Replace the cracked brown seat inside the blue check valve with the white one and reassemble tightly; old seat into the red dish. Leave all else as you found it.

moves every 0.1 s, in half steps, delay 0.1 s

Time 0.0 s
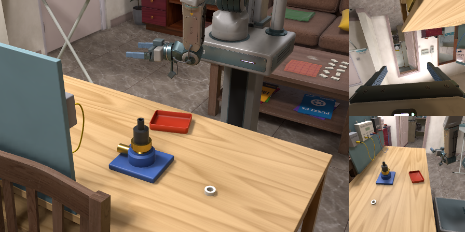C530 R463655647405508529470493405110e522566607

hold
B505500505
B519500519
B533501534
R499502494 B540502542
B535501537
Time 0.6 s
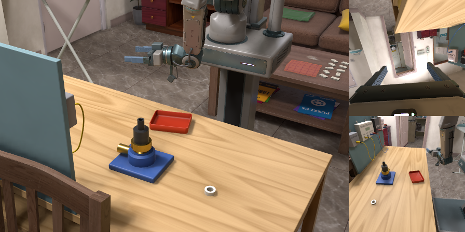C530 R462655632403508523477494403110e522566599

B521501520
hold
hold
hold
hold
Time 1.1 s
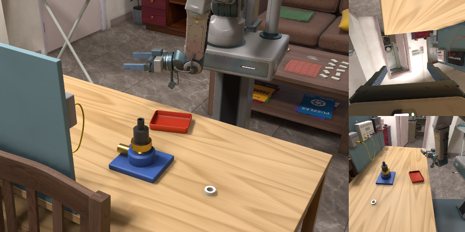C530 R462655620402508518482493402110e525566587

hold
hold
R500496500498504500500
R498492498496508502500
R496486496490514503500
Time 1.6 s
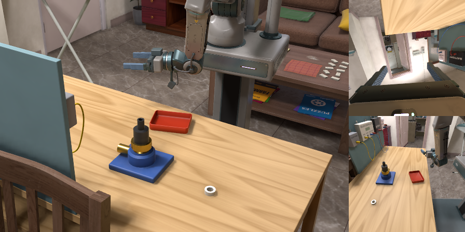C530 R462655620402508520480493402110e525565588

R496482496485520507497
R497476494479528510500
R497472492475532514500
R499468490470536521500
R499466488465540527496
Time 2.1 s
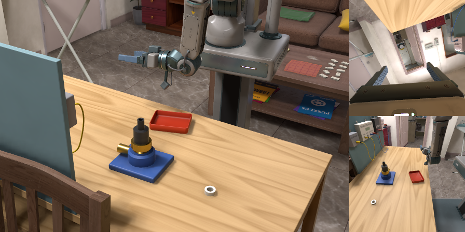C530 R461649619409505541459473413107e525559591

R501468486461540532500
R503472488460540536497
R507476487460538540500
R510480485460534540500
R512486483460532542500
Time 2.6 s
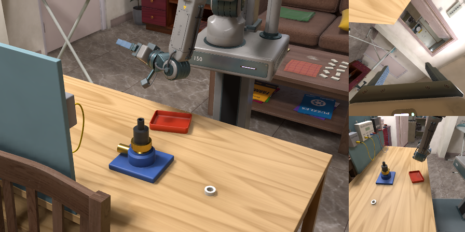C530 R462641615427500569448435445100e525558592

R514490481460532544496
R514494477462532545500
R515498473462532545497e492510495
R515502471460532544500
R515506469460532542500
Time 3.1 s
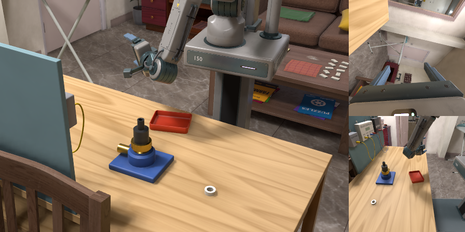C530 R466639609453506588475403494093e525560591

R518508464462532543500
R518512458462532545496
R515514453462532545500
R515516449462534543500
R513516445462536541500
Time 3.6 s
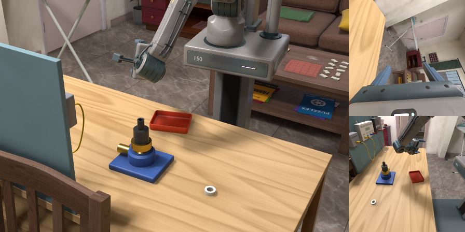C530 R470642598476526594519407531089e525563589

R512518441462536541495
R512520435460536540500
R513520431460538538500
R509518427460538536500
R508518422460540536496
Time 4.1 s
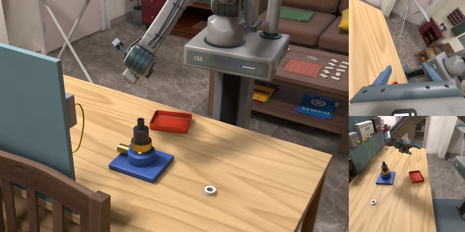C530 R474647580493553584563437545084e524566587

R508516416461542534500e492506501
R506514412459542532497
R505512410457542530500
R505510408457544530500
R505508404457544526500
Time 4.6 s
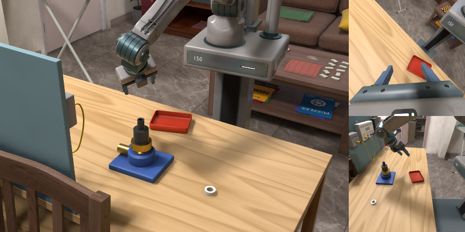C530 R476651557501580559592476530077e523568586

R504504400456544524496
R503500402456546520500
R505496404456544516500
R504494412461538512500
R505492424465534511497
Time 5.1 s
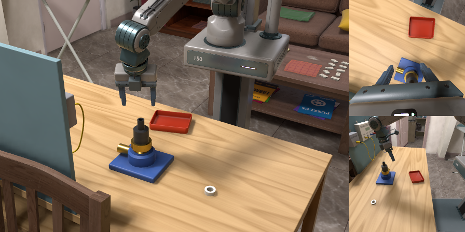C530 R477651530502597523600499493073e524568586

R504494438471528507500
R503494452478520504500
R501496466484514502500
R502496480490508501500
R501498492496504500500
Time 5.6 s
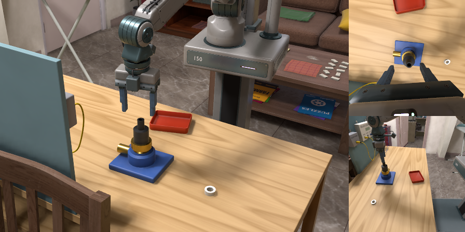C530 R478649517500600501596500472070e525567586

hold
hold
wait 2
R500500500
R500504500
R502510500
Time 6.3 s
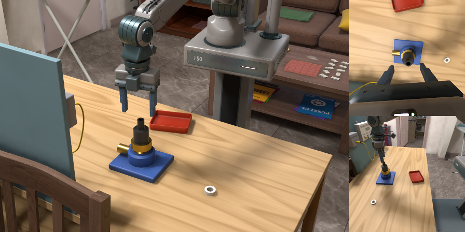C530 R478649516500600500596500471070e525567586

R502522500500498500500
R502534498498496500500
R504548498498494502500
R504556500500494502500
R504562500
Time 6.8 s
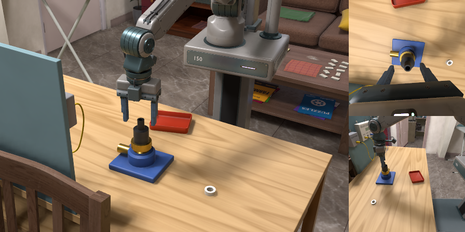C530 R479658516500600499597500475070e525569585

R502562498500498500500
R500554500500498500500
R500542500
R500530500
R500520500
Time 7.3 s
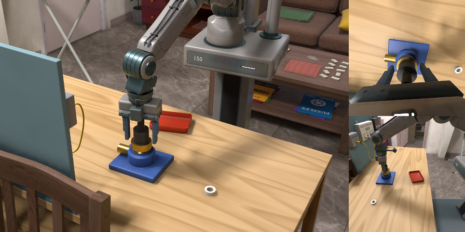C530 R480672516500600500597500476070e525576582

R500510500
hold
hold
R500500500500500500460
R500500500500500500460
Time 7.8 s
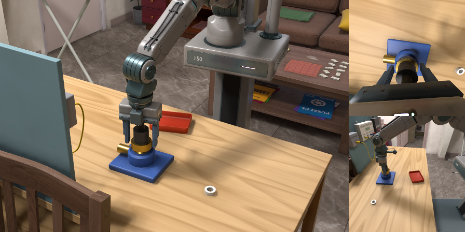C530 R479674516500600500597500476069e524578582

R500500500500500500460
R500502500500500500490
R500502500500500500490
R500502500500500500490
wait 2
R500502500500484500500
R500502500500466500500
R500502500500446500500
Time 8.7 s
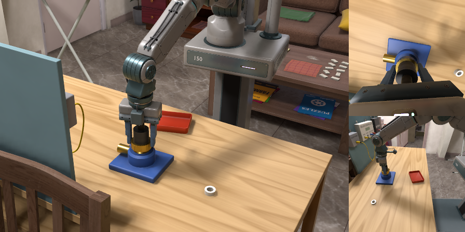C530 R480674516500600500599500484057e524578582

R500502500500428500500
R500502500500410500500
R500502500500398498500
R500502500500394498500
R500502500500392498500
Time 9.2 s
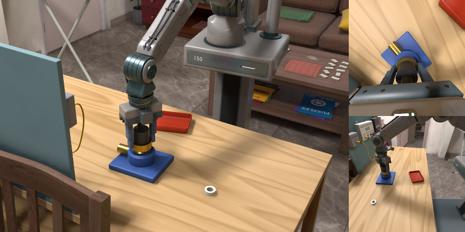C530 R480674516500600500582501557057e520577584

R500502500502392498500e468500515
R500502500502394498500
R500502500502394498500
R500502500502394498500
R500502500502394498500
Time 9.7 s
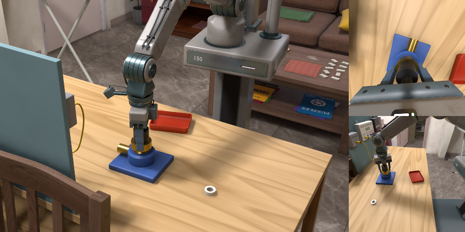C530 R480674516500600499497501600057e513576587

R500502500502392500500
R500504500500392500500
R500504500500394500500
R500504500500394500500
R500504500502394498500
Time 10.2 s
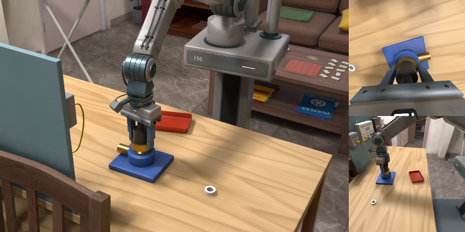C530 R480674516500600500415500553057e507576590

R500504500502394498500
R500504498500394498500
R500504498500394498500
R502504498500394498500
R502504498500394498500
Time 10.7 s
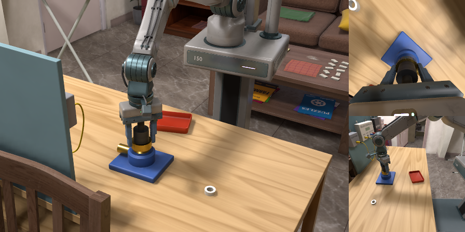C530 R479674516499600500409499458057e502578592

R502504500500394498500e471516511
R502504500502394496500
R502504500502394496500
R502504500502392498500
R502504500502392498500
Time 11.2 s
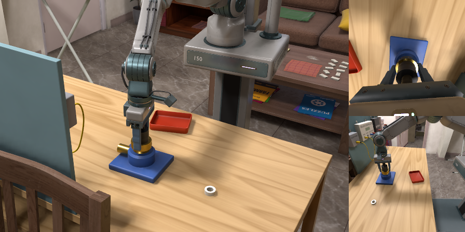C530 R479674516499600499485499401057e496581596

R502504500502394498500
R502504500502396498500
R502504500502408500500
R502504500502422500500
R502506500502442500500
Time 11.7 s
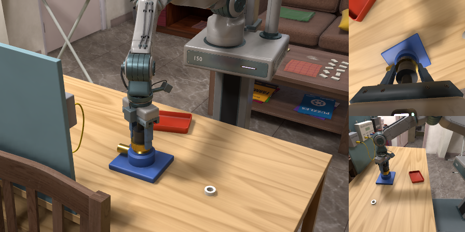C530 R479673516500600499569499428057e492584598

R502506500502460500500
R502506500502480500500
R502506500502494500500
hold
hold
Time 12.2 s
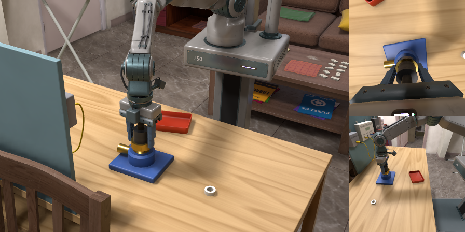C530 R479673516500600499585500448057e491585598

hold
R502506500502500500513
R502506500502504500500
R502502500502518500500
R500498502500534500500
R500498500500554502500
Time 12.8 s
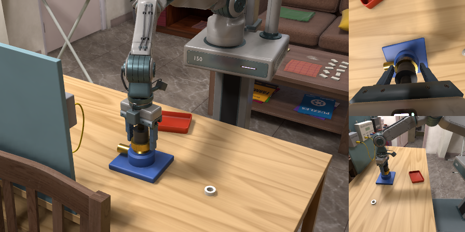C530 R480674516500600500580500441070e491585598

R500500500500572502500e506494497
R500500500500588500500
R498500502500600500500
R500498500500606502500
R502498498500606502500
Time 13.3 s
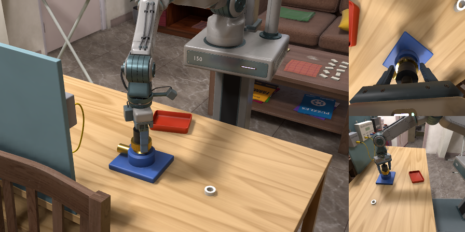C530 R479674516500600500516500401070e493583597

R500498500500606500500
R500498502500606500500
R500498500500606500500
R500500500500606500500
R498500500500606502500
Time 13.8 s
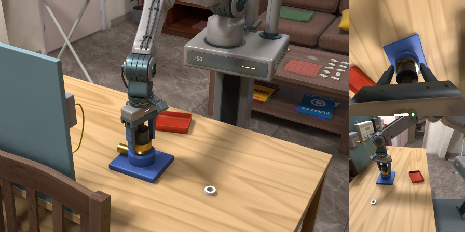C530 R480674516500600500427500432070e499580594

R500498500500606502500e515492491
R502498500500606500500
R500500502500606500500
R498500500500606500500
R500498500500606500500
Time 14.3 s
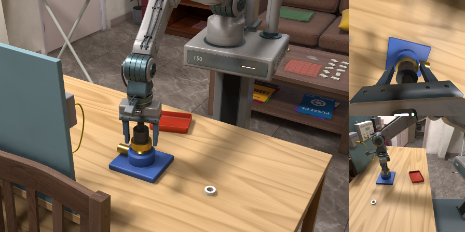C530 R480674516500600500403500524070e504577591

R500498500500606500500
R502500500500606502500
R500500500500606502500
R500498500500606500500
R500498500500606500500
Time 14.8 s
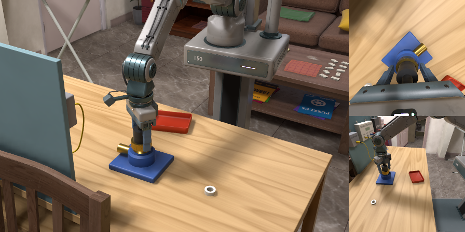C530 R480674516500600500467500594070e510576588

R500500500500606500500
R500500500500606502500
R500500500500606502500
R500498500500606500500
R498500502500606500500
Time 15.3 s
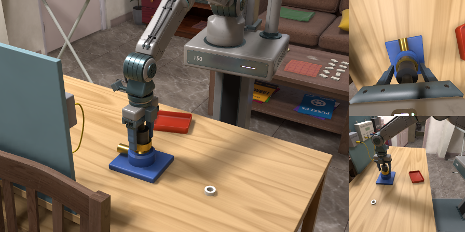C530 R480673516500600500561500579070e517576585

R498500500500604500500e517504494
R500500500500602502500
R500498500500592502500
R502498500500578500500
R500498500500558500500
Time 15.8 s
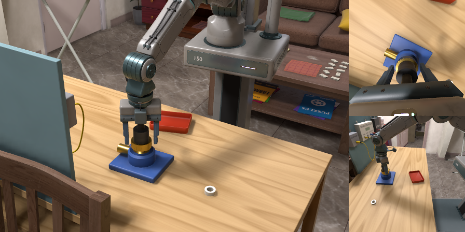C530 R480673516500600500600500500070e522577583

R498500500500538502500
R500500500500520500500
R500500500500506500460
R500500500500500500460
R500500500500496500460
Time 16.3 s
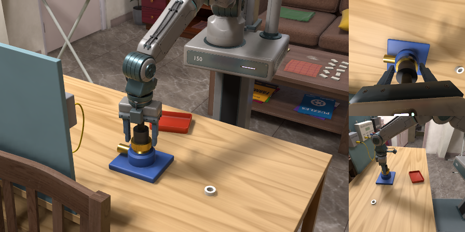C530 R480673516500600500597500475057e524577582

R500500502500484500490
R500500502500468500490
R500500502500446500490
R500500502500428500500
R500500502500410500500
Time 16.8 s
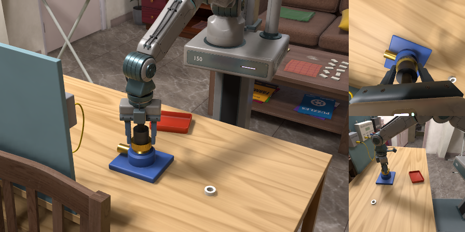C530 R480673516500600500600500506058e523577582

R500500502500398500500
R500500502500394498500
R500502502502394498500
R500502502502394498500
R498502502502394498500
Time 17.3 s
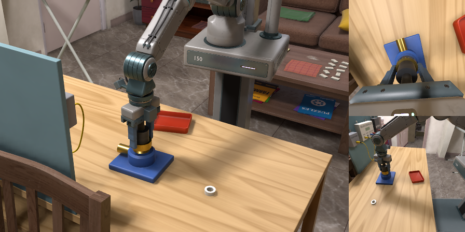C530 R480673516500600499554501584058e518575585

R498502502502394498500e469504513
R498502500502394498500
R498502500502396498500
R498502500502396500500
R498502500502394500500
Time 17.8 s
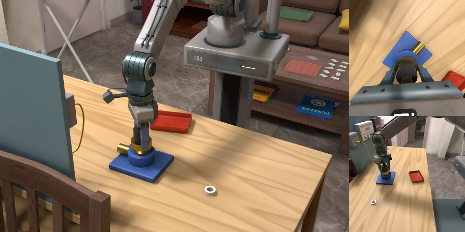C530 R480673516500600499460501592058e510575589

R498502500502394500500
R498502500502394500500
R498502500502394500500
R498502500500394500500
R498502500500394500500
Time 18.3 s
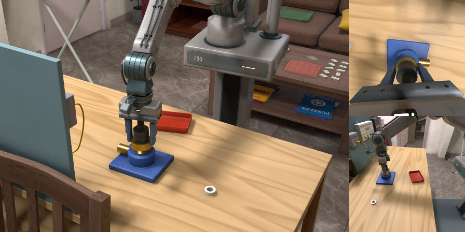C530 R480673516500600500401500517058e505577591

R500504500500394500500
R500504500500394500500
R500504500500394500500e473514511
R500504500500394498500
R500504500500394498500
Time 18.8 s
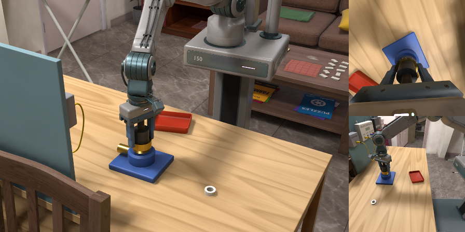C530 R479673516499600500432500427058e499579594

R500504500502394498500
R502504500502394498500
R502504500502394498500
R502504502502394498500
R502504502502396498500
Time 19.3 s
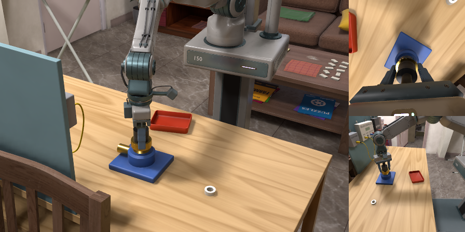C530 R479673516499600499523500403057e494582597

R502504502502406498500
R502504502502422500500
R502504502502442500500
R502504502502462500500
R502504502502480500500
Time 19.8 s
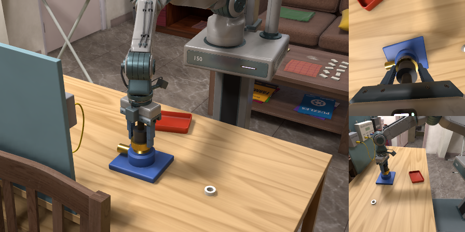C530 R479672516500600499581500442057e491584598

hold
hold
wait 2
R502504502502500500512
R502504502502504500500
R502504502502518500500
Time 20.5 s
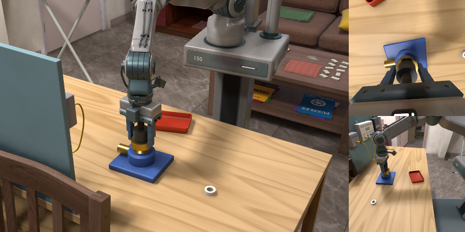C530 R479672516500600499585500447060e491584599

R500502500500534500500
R500500500500554500500e504498498
R500500500500572500500
R500498500500588500500
R500498500500600502500
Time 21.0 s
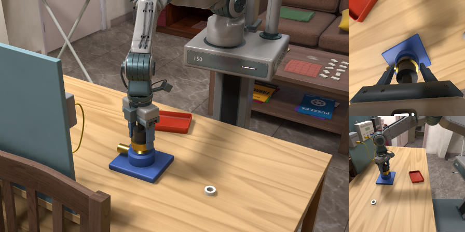C530 R479673516500600500558500419069e492584598

R500498502500606502500
R500500500500606500500
R500500500500606500500
R500500500500606500500e515492491
R500498500500606500500
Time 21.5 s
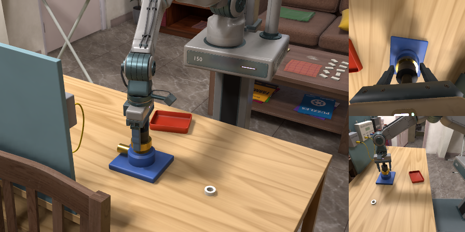C530 R479673516500600500467500406069e497580595

R500498500500606500500
R500500500500606500500
R500500500500606500500
R500498500500606502500
R502498500500604502500
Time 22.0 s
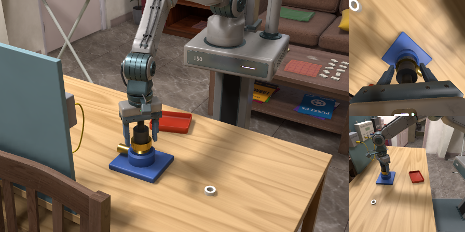C530 R479673516500600500403500476069e502578593

R500500500500604500500
R498500500500606500500e515498491
R500500500500606500500
R502498500500606500500
R500498500500606500500
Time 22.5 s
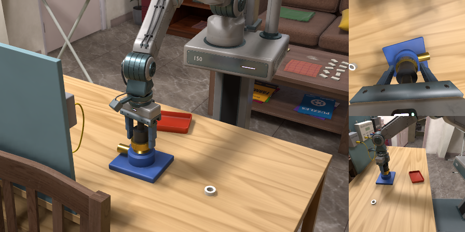C530 R479673516500600500426500568069e507576590

R500500500500606500500
R500500500500606500500
R500500500500606502500
R500498500500606502500
R500500500500606500500
